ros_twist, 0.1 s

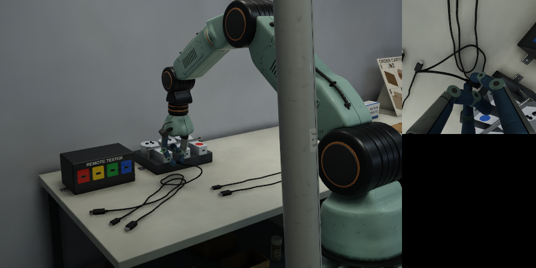R 592 -9 65, 4 -1 -100, 100 1 4, 19, tips 0 28 102, 11 5 148, -12 4 148. Base. Camera -467 661 525, 78 -56 -29, -58 -82 1

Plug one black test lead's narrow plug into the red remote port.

twist: {linear: {x: 0.046, y: -0.017, z: -0.019}, angular: {x: 0.00, y: 0.00, z: 0.00}}
gripper: {position: 0.015}
thumb: {thumb_x: 0.000, thumb_y: 0.000, thumb_z: 0.000}
index: {index_x: 0.000, index_y: 0.000, index_z: 0.000}
middle: {middle_x: 0.000, middle_y: 0.000, middle_z: 0.000}
cmd_vel: {linear: {x: 0.000, y: 0.000}, angular: {z: 0.00}}
